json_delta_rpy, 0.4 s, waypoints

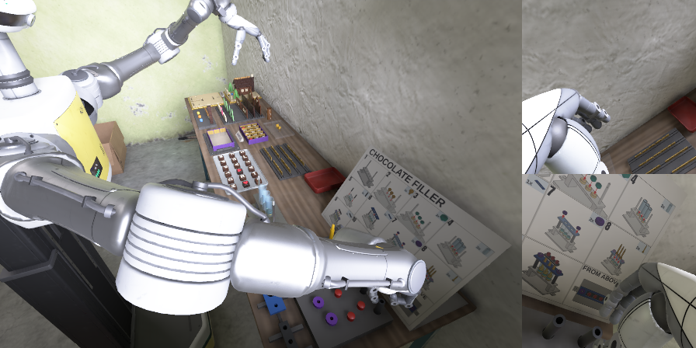R 720 -497 99, 0 0 -100, 96 -27 0, 27, tips 15 29 134, 26 73 135, 7 73 135, -11 44 72. L 656 249 472, 0 0 -100, -100 0 0, 104, tips 9 10 133, 25 -112 135, 6 -113 135, -11 -113 131. Base. Camera 371 -698 697, 24 76 -60, 94 -33 -4

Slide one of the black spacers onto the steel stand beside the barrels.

{"right": {"position": {"x": 1.1, "y": 1.3, "z": -24.0}, "grip": 0.27, "thumb": {"thumb_x": 0.3, "thumb_y": -0.2, "thumb_z": 0.0}, "index": {"index_x": -0.1, "index_y": 0.5, "index_z": 0.0}, "middle": {"middle_x": -0.3, "middle_y": -0.8, "middle_z": -0.3}, "ring": {"ring_x": 0.0, "ring_y": 0.0, "ring_z": 0.1}}, "left": {"position": {"x": -0.2, "y": 0.3, "z": 0.0}, "rotation": {"roll": -0.1, "pitch": 0.0, "yaw": 0.0}}}
